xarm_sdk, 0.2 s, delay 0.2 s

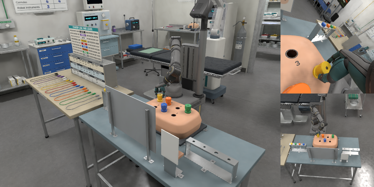R 309 81 155, 1 0 -100, 26 -97 0, 21, tips 13 15 104, 13 60 105, 6 38 53. Base. Camera 1272 984 757, -60 -69 -40, -74 67 -4
arm.set_servo_cartesian([309.3, 81.1, 154.9, 180.0, -0.6, 15.0])
arm.set_gripper_position(223)
arm.move_thumb(12.7, 15.2, 104.3)
arm.move_index(12.9, 60.2, 105.0)
arm.move_middle(5.7, 37.5, 52.9)
base.move(0.0, 0.0, 0.0)

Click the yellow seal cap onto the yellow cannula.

arm.set_servo_cartesian([308.2, 80.7, 150.4, 180.1, -0.1, 15.0])
arm.set_gripper_position(233)
arm.move_thumb(12.8, 13.9, 104.4)
arm.move_index(12.6, 61.3, 105.0)
arm.move_middle(5.8, 37.6, 52.8)
base.move(0.0, -0.2, 0.0)
